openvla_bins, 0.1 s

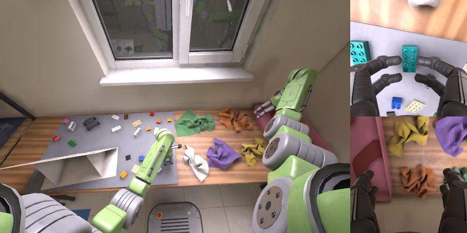R 552 -13 773, 0 62 79, -100 4 -3, 126, tips 18 -74 147, 18 74 147, -18 74 147, -18 -74 147. L -50 259 841, 0 62 79, 20 77 -60, 23, tips 18 19 131, 18 -20 130, -18 -20 130, -18 19 130. Base. Camera 876, 0 -61 -79

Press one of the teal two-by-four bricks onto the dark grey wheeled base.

128 128 128 128 128 128 255 128 128 128 128 128 128 128 128 128 128 128 128 128 128 128 128 128 128 46 128 128 128 128 128 128 128 128 128 128 128 128 128 128 128
